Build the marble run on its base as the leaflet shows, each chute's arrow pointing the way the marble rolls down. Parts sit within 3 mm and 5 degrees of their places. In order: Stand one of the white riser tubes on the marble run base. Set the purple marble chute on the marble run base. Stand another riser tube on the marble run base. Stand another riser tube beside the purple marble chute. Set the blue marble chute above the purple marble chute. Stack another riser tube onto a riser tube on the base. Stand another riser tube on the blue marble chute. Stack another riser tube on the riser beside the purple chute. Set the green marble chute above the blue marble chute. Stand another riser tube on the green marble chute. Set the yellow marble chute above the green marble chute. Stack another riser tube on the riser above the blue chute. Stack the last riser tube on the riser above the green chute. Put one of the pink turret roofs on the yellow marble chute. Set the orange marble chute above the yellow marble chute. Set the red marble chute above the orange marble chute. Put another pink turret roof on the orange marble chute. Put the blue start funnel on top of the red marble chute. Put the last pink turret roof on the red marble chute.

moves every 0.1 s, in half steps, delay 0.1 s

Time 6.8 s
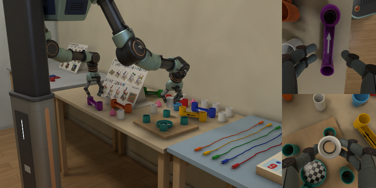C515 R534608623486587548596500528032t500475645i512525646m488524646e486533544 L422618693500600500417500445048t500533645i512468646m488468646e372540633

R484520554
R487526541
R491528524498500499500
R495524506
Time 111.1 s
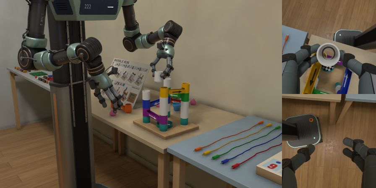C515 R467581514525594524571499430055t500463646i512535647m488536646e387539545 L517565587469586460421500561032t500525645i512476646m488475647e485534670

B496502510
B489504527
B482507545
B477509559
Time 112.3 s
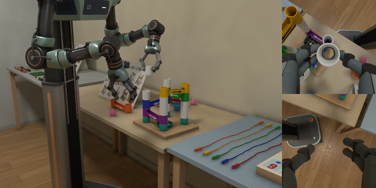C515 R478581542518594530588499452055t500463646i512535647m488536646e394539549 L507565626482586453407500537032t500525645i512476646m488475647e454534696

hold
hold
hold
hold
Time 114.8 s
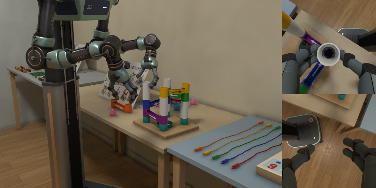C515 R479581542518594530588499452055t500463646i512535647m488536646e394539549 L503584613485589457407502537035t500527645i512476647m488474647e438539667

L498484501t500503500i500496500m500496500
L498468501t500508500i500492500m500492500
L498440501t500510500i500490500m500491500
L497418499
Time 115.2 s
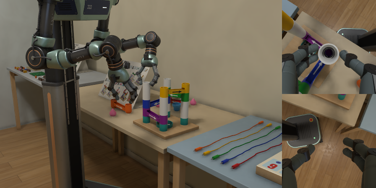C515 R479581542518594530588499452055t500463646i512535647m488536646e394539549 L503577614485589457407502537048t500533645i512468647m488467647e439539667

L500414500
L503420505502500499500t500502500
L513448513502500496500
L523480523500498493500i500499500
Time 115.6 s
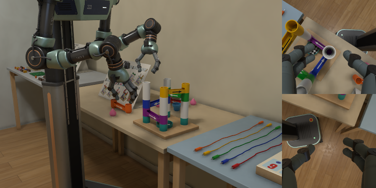C515 R479581542518594530588499452055t500463646i512535647m488536646e394539549 L504562614487590458407504537057t500538645i512464647m488464647e444540666

L541512543499496488500
L555532560500494486500
L565538572500492483500
L571534577500490483500
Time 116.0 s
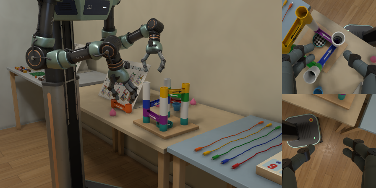C515 R479581542518594530588499452055t500463646i512535647m488536646e394539549 L515567625497591458406512533057t500538645i512463647m488464647e452536690

L574520581499488484500
L577512583497486485500
L576506581495482489500
L572510579494476494500
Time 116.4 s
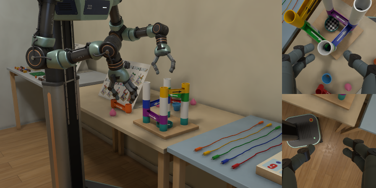C515 R479581542518594530588499452055t500463646i512535647m488536646e394539549 L532571642510590457405521523057t500538645i512463647m488464647e464519717

L564528580493462504500
L557548585491450516500
L551558591489444519500
L549556597490442517500
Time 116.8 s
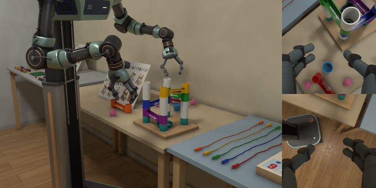C515 R479581542518594530588499452055t500463646i512535647m488536646e394539549 L545579660516588455401513491057t500538645i512463647m488464647e469508725

L546550604491442516500
L545544610492442513500
L543536611494442509500
L540532613496444505500
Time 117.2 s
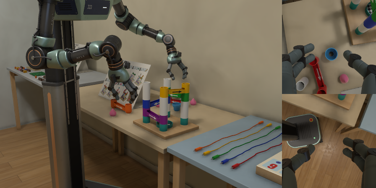C515 R479581542518594530588499452055t500463646i512535647m488536646e394539549 L555589682526587458413502451057t500538645i512463647m488464647e471505728

L535524614497448502500
L531518619498448501500
L525512613500452500500
L521508604502456499500
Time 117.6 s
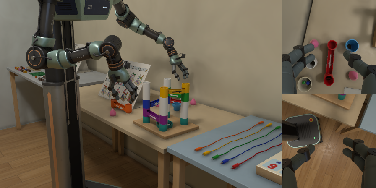C515 R479581542518594530588499452055t500463646i512535647m488536646e394539549 L562594706538587468437499423057t500538645i512463647m488464647e472502729

L513504580501466497500
L507500553501478497500
L501498526
L500496507502496499500
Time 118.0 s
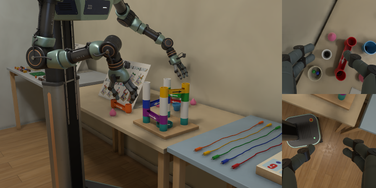C515 R479581542518594530588499452055t500463646i512535647m488536646e394539549 L565594719544586475451500413057t500538645i512463647m488464647e473500730

hold
hold
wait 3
L498496497
hold
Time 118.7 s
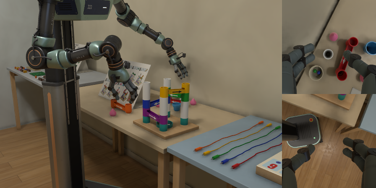C515 R479581542518594530588499452055t500463646i512535647m488536646e394539549 L565594719544587476452500413057t500538645i512463647m488464647e472500730

hold
hold
R497502499 L497502499
R497514499e500516500 L497512499e500516500
R497532499e500534500 L496530498e501532502
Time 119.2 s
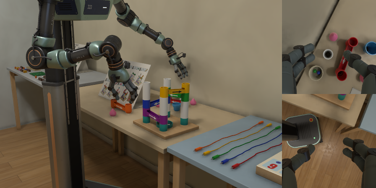C515 R479581542518594530588499452055t500463646i512535647m488536646e394540549 L565595719544587476451500413057t500538645i512463647m488464647e472501730

R496548498e500546500 L496544498e500548500
R499554498e498544501 L499552498e500558493
R499548498e500542500 L500546500e501552494
R497542499e500542500 L497542499e501546497
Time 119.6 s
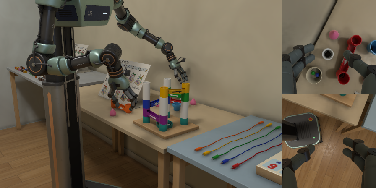C515 R479592542518594530588499452055t500463646i512535647m488536646e394549549 L565605719544587476451500413057t500538645i512463647m488464647e472512729

R496538498e500542500 L499536498e500540500
R496542498e500544500 L496540498e500544500
R499538498e502544499 L499534498e501538504
R499524498e502540496 L499522498e501522509
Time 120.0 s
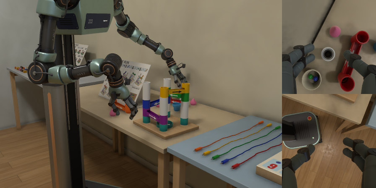C515 R479600542518594530588499452055t500463646i512535647m488536646e394558549 L565614719544587476451500413057t500538645i512463647m488464647e472520729

hold
hold
hold
hold
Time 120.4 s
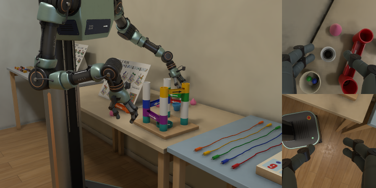C515 R479602542518594530588499452055t500463646i512535647m488536646e394561549 L565616719544587476451500413057t500538645i512463647m488464647e472521730

L497498499
L497504499t500495500i500505500m500505500
L497518502
L496536501t500495500i500505500m500505500
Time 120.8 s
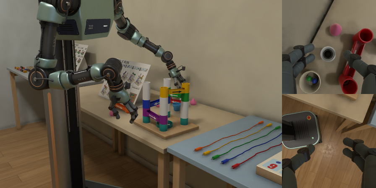C515 R479602542518594530588499452055t500463646i512535647m488536646e394561549 L565616719544587476451500413054t500536645i512465647m488465647e472523729

L496554501t500495500i500505500m500505500
L499556498498500501500t500495500i500505500m500505500
L498544497t500495500i500505500m500505500
L499524498t500495500i500505500m500505500
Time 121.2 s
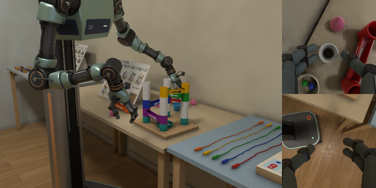C515 R479602542518594530588499452055t500463646i512535647m488536646e394561549 L565627719543586475451499413042t500530646i512471647m488471647e474534721

L497510499t500495500i500505500m500505500
L497500499502500499500t500495500i500505500m500505500
Lt500499500i500501500m500501500
Lt500495499i500503499m500504499
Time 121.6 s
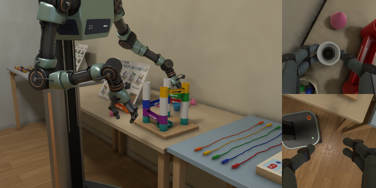C515 R479602542518594530588499452055t500463646i512535647m488536646e394561549 L565630719544587475451500413035t500526646i512475647m488475647e474535720

Lt500491497i500507498m500507498
Lt500487496i500510497m500510497
L497492499
L497480499t500487496i500510497m500510497
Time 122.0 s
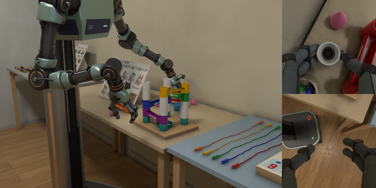C515 R479602542518594530588499452055t500463646i512535647m488536646e394561549 L565630719544587475451500413033t500525645i512475647m488475647e474535720

L499462498
L499442496500502500500
L499432484498506501500
L500436461496512501500
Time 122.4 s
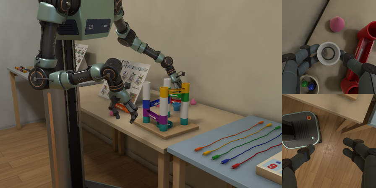C515 R479602542518594530588499452055t500463646i512535647m488536646e394561549 L565621719543587475451500413033t500525645i512475646m488476646e473526727

L500448435492520503500
L501454408491528504500
L499452390489536505500
L493450386489540502500
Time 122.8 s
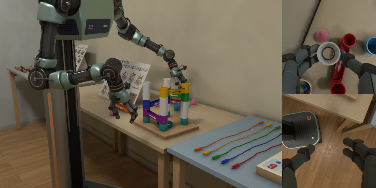C515 R479602542518594530588499452055t500463646i512535647m488536646e394561549 L565611704537586464438494422033t500525645i512475646m488476646e474522729

L488444385489542502500
L482440391491544501500
L476434396493546500500
L470430397494548499500
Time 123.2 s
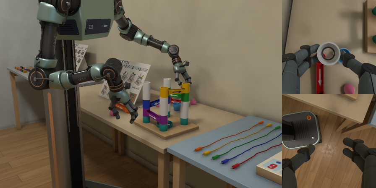C515 R479602542518594530588499452055t500463646i512535647m488536646e394561549 L562599680522584450417489445033t500525645i512475646m488476646e477523728

L464428404494550499500
L456422406495552496500
L449418414498556494500
L441414424502560492500
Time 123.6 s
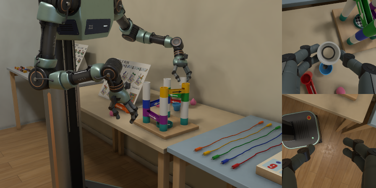C515 R479602542518594530588499452055t500463646i512535647m488536646e394561549 L554585661504582443403490478032t500525645i512475646m488476646e481524726

L435412433503562491500
L433416446507560488500
L439424459507556488500
L452444475506542491500
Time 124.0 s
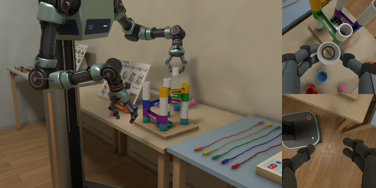C515 R479602542518594530588499452055t500463646i512535647m488536646e394561549 L541567648487585448402497521032t500525645i512475646m488476646e485524724

L468466488504526495500
L485484496503512498500
L494494499
hold
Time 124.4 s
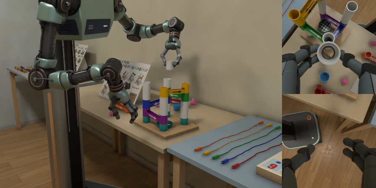C515 R479602542518594530588499452055t500463646i512535647m488536646e394561549 L536561646482587454407500537032t500525645i512475646m488476646e487525723

hold
L494502487
L488508475
L482514459502500499500
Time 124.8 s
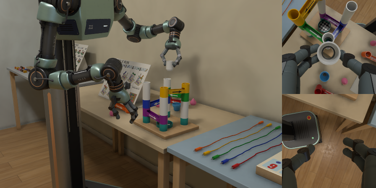C515 R479602542518594530588499452055t500463646i512535647m488536646e394561549 L535562644481587454407500537032t500525645i512475646m488476646e486529720

L480520448
L482526455502500499500
L487530470
L491526487
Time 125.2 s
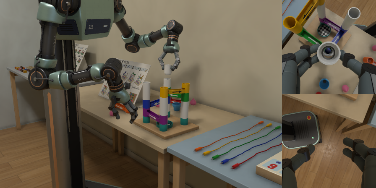C515 R479602542518594530588499452055t500463646i512535647m488536646e394561549 L532567635482587454407500537032t500525645i512475646m488476646e483543707

L495524496502500499500
L498518501
L498516501
hold
